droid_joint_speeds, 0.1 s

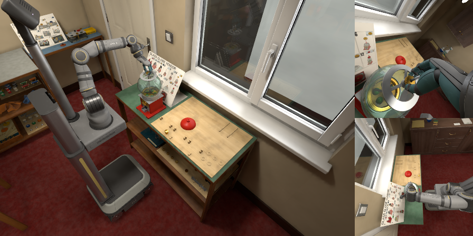R joints 101 -35 93 94 -2 75 79, 459 0 1136, 1 0 -100, 12 -99 0, 17, tips 12 25 104, 21 54 105, 6 54 105. Torso joints 587. Base. Camera -182 -959 1920, 47 49 -74, 73 -69 0

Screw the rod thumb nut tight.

[0.21, -0.13, 0.06, -0.21, 0.12, 0.27, 0.19, 0.97, 0.000, 0.000, 0.000, 0.000, 0.000, 0.000, 0.000, 0.000, 0.000, 0.000, 0.000, 0.000, 0.00]
